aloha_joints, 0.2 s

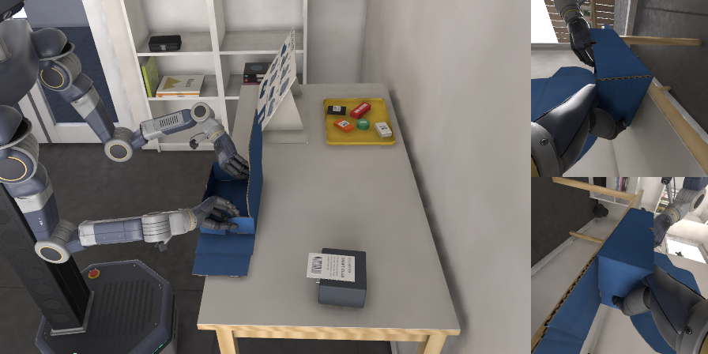R joints -13 4 24 98 52 -54 -129, 556 -172 840, 88 -12 -46, 15 99 3, 0, tips 15 37 124, 21 49 125, 5 50 123, -13 50 120, -28 49 109. L joints -7 26 7 77 46 -70 -119, 601 52 832, 72 -15 -67, 18 98 -3, 7, tips 16 -37 123, 21 -59 125, 5 -60 124, -13 -60 122, -28 -60 109. Torso joints 548. Base. Camera 601 -1072 1768, 4 76 -65, 99 -10 -5
[-0.120, 0.460, 0.114, 1.348, 0.805, -1.223, -2.085, 0.08, 0.016, -0.037, 0.123, 0.021, -0.059, 0.125, 0.005, -0.060, 0.124, -0.013, -0.060, 0.122, -0.028, -0.060, 0.109, -0.227, 0.063, 0.426, 1.709, 0.916, -0.934, -2.251, 0.00, 0.015, 0.037, 0.124, 0.021, 0.049, 0.125, 0.005, 0.050, 0.123, -0.013, 0.050, 0.120, -0.028, 0.049, 0.109, 0.548, 0.000, 0.000, 0.000]

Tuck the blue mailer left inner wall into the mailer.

[-0.117, 0.462, 0.117, 1.341, 0.813, -1.220, -2.095, 0.03, 0.016, -0.039, 0.123, 0.021, -0.056, 0.124, 0.005, -0.058, 0.124, -0.013, -0.058, 0.121, -0.028, -0.059, 0.109, -0.224, 0.061, 0.428, 1.689, 0.942, -0.927, -2.291, 0.00, 0.015, 0.044, 0.122, 0.020, 0.042, 0.122, 0.005, 0.049, 0.123, -0.013, 0.049, 0.120, -0.028, 0.050, 0.109, 0.548, 0.000, 0.000, 0.000]
